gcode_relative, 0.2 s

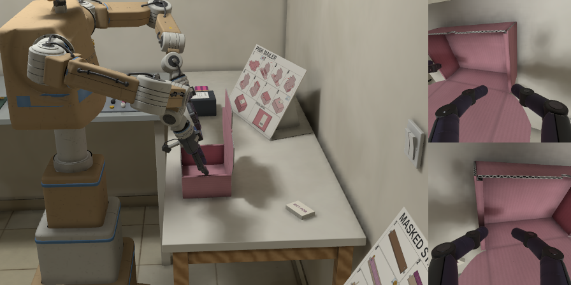R 435 -95 101, 39 25 -89, -9 97 23, 34, tips 0 -25 146, 0 25 147. L 418 123 149, 36 -34 -87, 5 94 -35, 34, tips 0 25 146, 0 -25 146. Base. Camera 413 -1844 960, 3 91 -41, 100 -4 -1

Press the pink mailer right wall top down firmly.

T1 G91 G1 X-0.8 Y-0.4 Z-4.0 A0.0 B0.0 C0.0 S34.1
T2 G91 G1 X0.0 Y0.0 Z0.0 A0.0 B0.0 C0.0 S34.1
